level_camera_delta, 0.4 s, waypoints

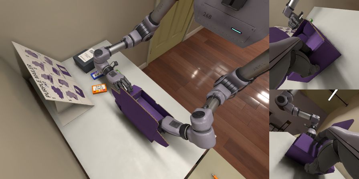R -15 674 410, 50 70 -52, 48 -72 -50, 57, tips 15 11 124, 24 83 125, 5 83 125, -11 40 65, -27 38 59. L 178 702 199, -23 97 -5, 66 12 -74, 3, tips 15 -37 124, 21 -55 125, 5 -55 125, -12 -43 56, -28 -40 51. Base. Camera 746, 4 85 52, 100 -4 0

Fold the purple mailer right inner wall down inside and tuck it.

R525490475511500511463t501521498i499486499m500487499r500500496l500500496 L501501500499500499497t504473488i499516493m500513493r500500501l500500500 B500500500
